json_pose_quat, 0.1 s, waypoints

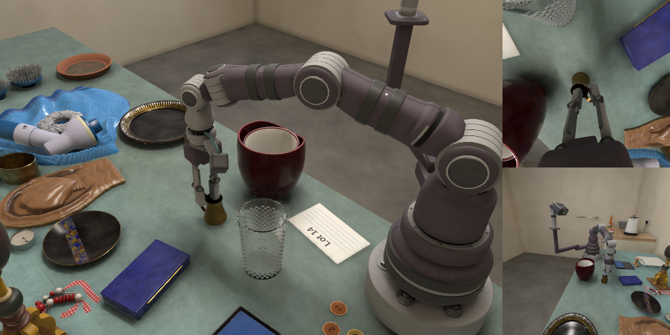R 334 -148 67, 0 0 -100, 77 64 0, 15. Camera 231 424 550, 4 -80 -60, -100 -4 -1
{"arm": {"position": [0.334, -0.148, 0.067], "rotation": [0.001, -0.424, -0.906, -0.001], "gripper": 0.015}}

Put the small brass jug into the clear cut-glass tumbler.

{"arm": {"position": [0.334, -0.148, 0.053], "rotation": [0.000, -0.430, -0.903, -0.001]}}
